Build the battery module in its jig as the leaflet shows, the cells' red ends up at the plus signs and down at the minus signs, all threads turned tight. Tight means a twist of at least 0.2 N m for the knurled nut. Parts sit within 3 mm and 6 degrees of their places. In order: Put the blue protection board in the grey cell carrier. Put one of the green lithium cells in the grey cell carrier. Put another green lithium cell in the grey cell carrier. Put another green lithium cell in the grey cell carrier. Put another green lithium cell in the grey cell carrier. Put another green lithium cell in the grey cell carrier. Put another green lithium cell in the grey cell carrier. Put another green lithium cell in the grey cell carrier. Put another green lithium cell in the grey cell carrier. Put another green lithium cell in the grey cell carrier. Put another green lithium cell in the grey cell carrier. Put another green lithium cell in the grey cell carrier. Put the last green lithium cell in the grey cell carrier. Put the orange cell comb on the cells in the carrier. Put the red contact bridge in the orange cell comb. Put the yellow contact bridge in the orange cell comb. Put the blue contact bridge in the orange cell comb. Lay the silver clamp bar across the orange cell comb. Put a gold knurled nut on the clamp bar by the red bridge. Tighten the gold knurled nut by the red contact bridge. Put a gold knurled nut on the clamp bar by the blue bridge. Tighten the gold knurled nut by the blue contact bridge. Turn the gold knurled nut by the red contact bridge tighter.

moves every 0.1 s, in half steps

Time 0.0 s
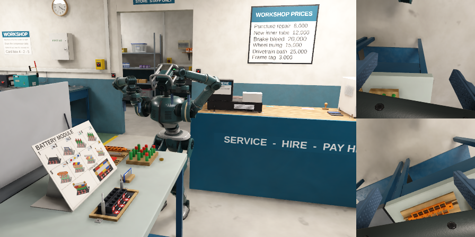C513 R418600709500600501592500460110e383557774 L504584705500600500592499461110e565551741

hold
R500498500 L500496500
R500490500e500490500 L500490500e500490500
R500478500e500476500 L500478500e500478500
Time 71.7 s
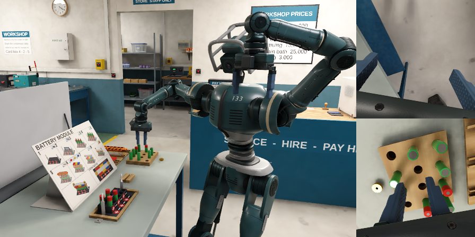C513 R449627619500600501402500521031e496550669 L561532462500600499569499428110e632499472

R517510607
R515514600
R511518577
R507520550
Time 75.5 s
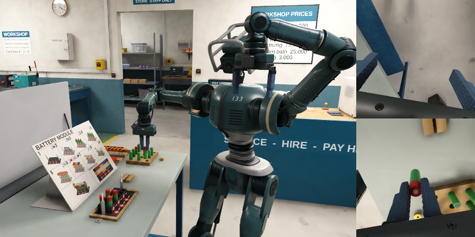C513 R458621573500600502402500521017e468559649 L561532462500600499569499428110e632499472

R486506392e431526401
R483506393
R478506395
R476506396
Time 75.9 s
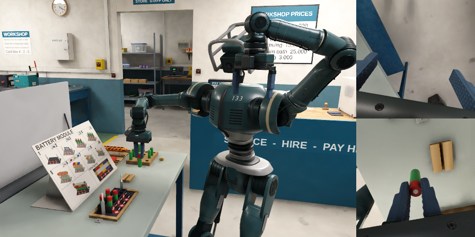C513 R454622550500600502402500521017e455565627 L561532462500600499569499428110e632498472

R470504394
R467506397
R465506401
R463508402
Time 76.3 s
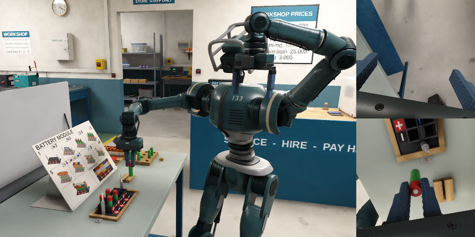C513 R447624528501600502402500521017e451568604 L561532462500600499569499428110e632498472

R463510402
R466516410
R475520432
R482520457
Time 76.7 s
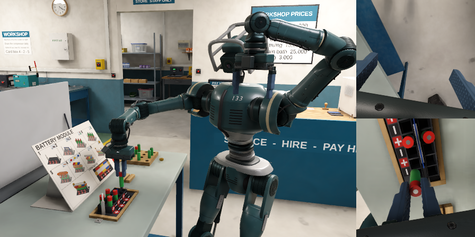C513 R441628511500600502402500521017e452570585 L561532462500600499569499428110e632498472

R490514481
hold
hold
hold
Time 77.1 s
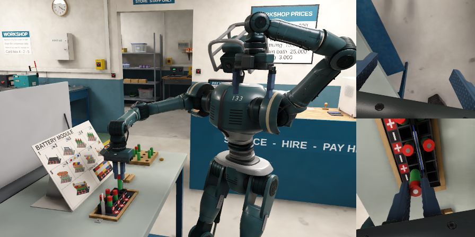C513 R440629509500600501402500521017e452571582 L561532462500600499569499428110e632498472

R499516502
R501534503501500503500
R502546501
R500544500
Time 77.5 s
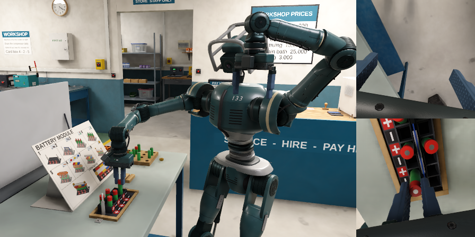C513 R440636509499600502402498521017e453573582 L561532462500600499569499428110e632498472

R500538500
R500524500
R500512500
hold
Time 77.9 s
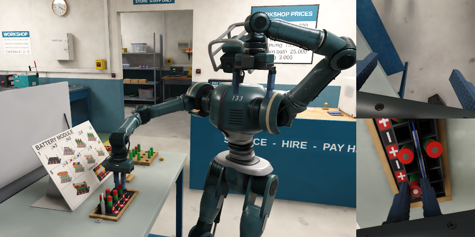C513 R440641510499600502402498521017e454576582 L561532462500600499569499428110e632498471

hold
hold
R500502500500500500510
R500502500500500500506
hold
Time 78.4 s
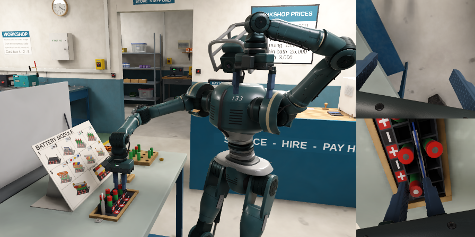C513 R440641510499600502402498521023e454576582 L561532462500600499569499428110e632498472

hold
R500486500
R500464500
R498444512e490470515
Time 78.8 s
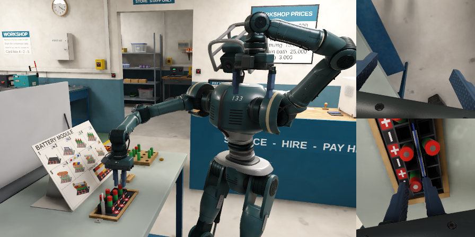C513 R440636510499600502402498521023e453574582 L561532462500600499569499428110e632498472

R500432534e486464537
R499440564501500498508
R499460592
R497480608
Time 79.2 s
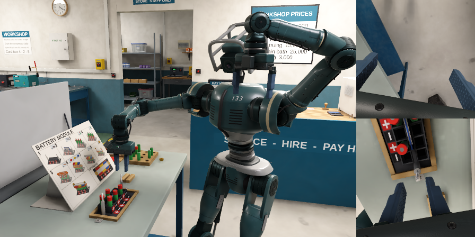C513 R440625525499600502402499521031e450568595 L561532462500600499569499428110e632498471

R497492614
R499502615
R498506617
R498506617
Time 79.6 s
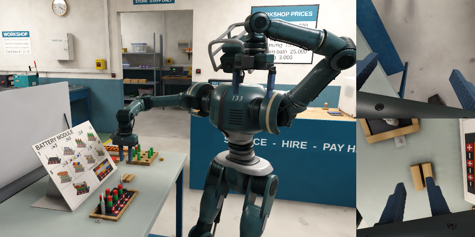C513 R440625550499600502402499521031e453566620 L561532462500600499569499428110e632498471

R499506615
R499504615
R497504614
R497506614501500498500
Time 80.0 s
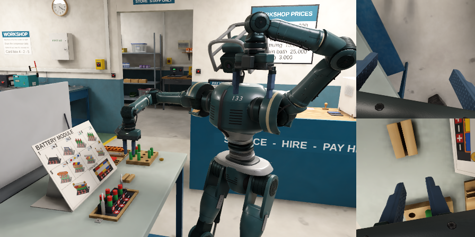C513 R439626575500600502402499521031e463562642 L561532462500600499569499428110e632498471

R497506613
R499506615
R499506615
R497506614e570470557
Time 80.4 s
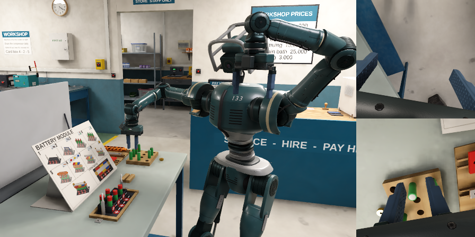C513 R439627600500600502402500521031e477554658 L561532462500600499569499428110e632498471

R497506614e572476551
R497508613
R499512609
R498516595501500498500
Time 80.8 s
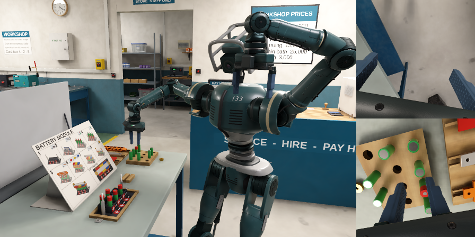C513 R439629624500600502402500521031e492549667 L561532462500600499569499428110e632499472

R498520566
R498518538
R499510515
hold
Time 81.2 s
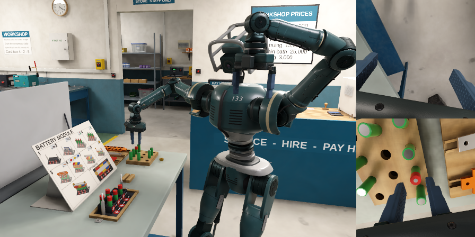C513 R438632631501600502402501521031e495547668 L561532462500600499569499428110e632499472

hold
hold
R499518497
R498536499
R499540502
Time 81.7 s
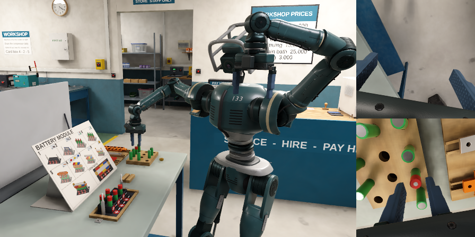C513 R438636631501600502402501521031e493548668 L561532462500600499569499428110e632499472

R500532500e491508496
R500518500e499508502
hold
R500500500
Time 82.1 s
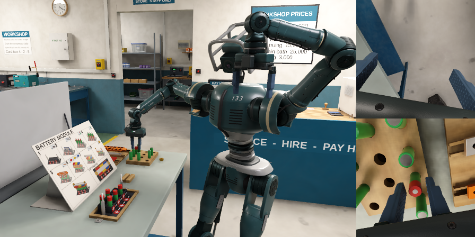C513 R438640631501600502402501521031e492549667 L561532462500600499569499428110e632498472

R500500500500500500469
R500500500
hold
hold
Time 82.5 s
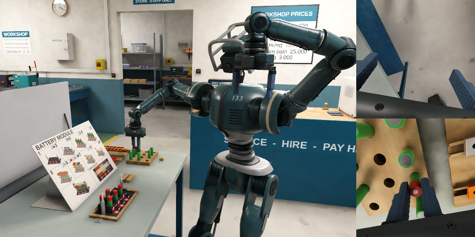C513 R438640631501600502402500521018e492549667 L561532462500600499569499428110e632498471

hold
hold
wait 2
R500478500
R501450498
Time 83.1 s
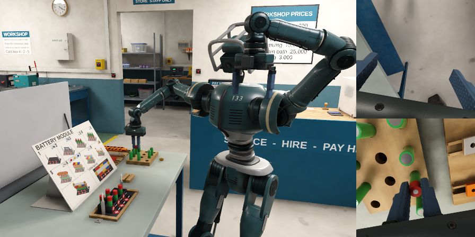C513 R438637631501600502402500521017e493549667 L560532462500600499569499428110e632498471

R500422496
R501406487
R499406463
R497420435
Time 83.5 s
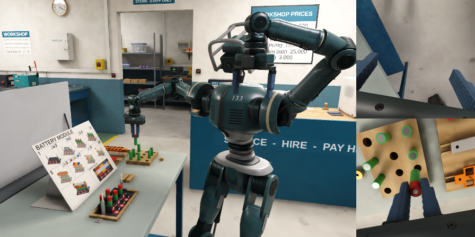C513 R438618625501600502402500521017e497547669 L561532462500600499569499428110e632498471

R496448411e454518480
R494474397e435530469
R493496390
R494506388
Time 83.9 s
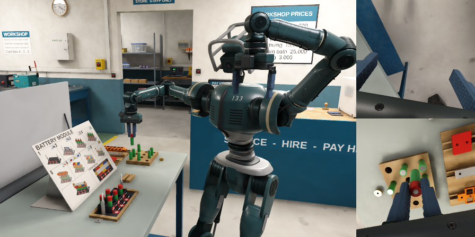C513 R437613603501600502402501521017e484552663 L561532462500600499569499428110e632498472

R495514391
R495514389
R495514391
R495514389
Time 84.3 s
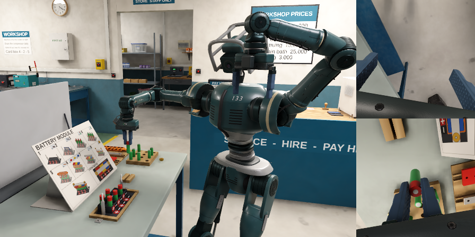C513 R436616579501600502402501521017e468558649 L561532462500600499569499428110e632498472

R494514388
R494512388
R495512389
R495514391
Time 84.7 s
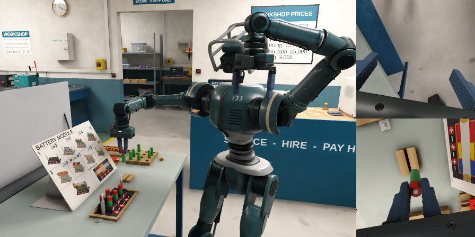C513 R434619555501600502402501521017e456565629 L561532462500600499569499428110e632498472

R495514391e469514402
R495514389e477514399
R495512389e484514395
R495516391
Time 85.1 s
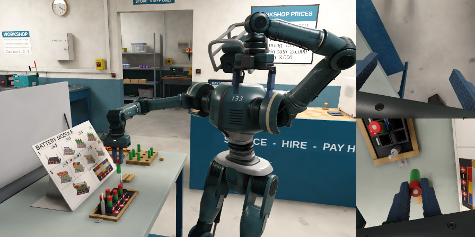C513 R433623531501600502402500521017e451569606 L561532462500600499569499428110e632498472

R494518393
R496524400
R496526426
R496524454
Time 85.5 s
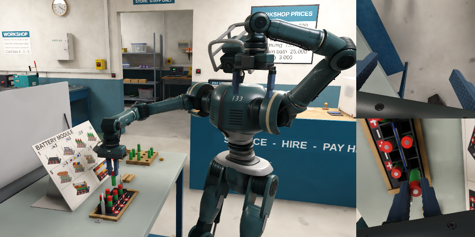C513 R433628513501600502402500521017e452571585 L561532462500600499569499428110e632498472

R497514480497500501500
hold
hold
hold
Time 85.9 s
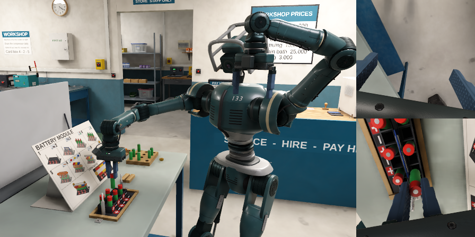C513 R432629511500600501402500521017e453572582 L561532462500600499569499428110e632498472

R500518500502500501500
R500536500
R500546500501500503500
R499544502
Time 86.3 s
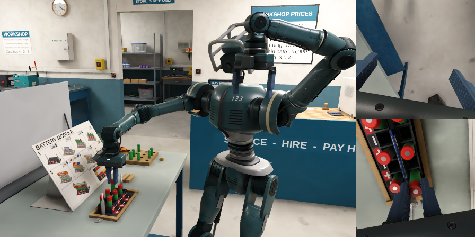C513 R432636511499600502402498521017e453575582 L561532462500600499569499428110e632498472

R499536502
R500524500
R500512500
hold
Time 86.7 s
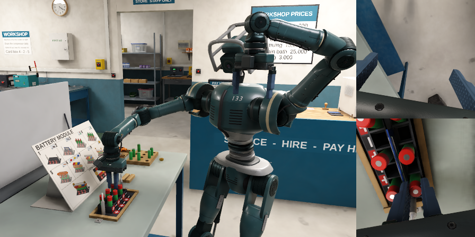C513 R432641511499600502402498521017e454577581 L561532462500600499569499428110e632498472

hold
R499502502500500500510
R499502502500500500506
hold
hold
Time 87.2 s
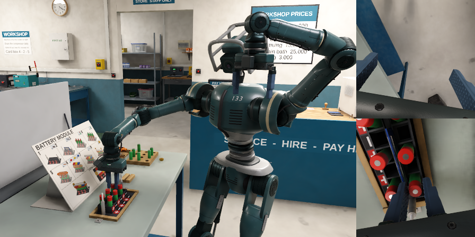C513 R432641511499600502402498521023e454577582 L561532462500600499569499428110e632498472

R501486498
R499464497
R502444511
R509434531
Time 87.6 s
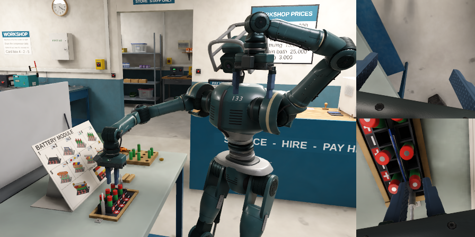C513 R432634512499600502402498521023e453574583 L561532462500600499569499428110e632498472

R516442560501500498508
R523460586
R526478604
R528492611
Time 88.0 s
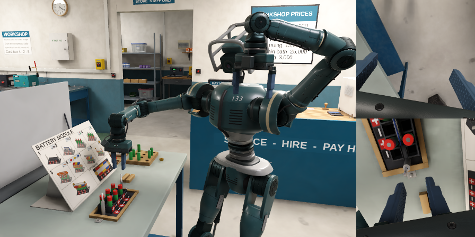C513 R437625529499600502402499521031e451571602 L561532462500600499569499428110e632499472

R531502610
R530508612
R529508610
R530506612
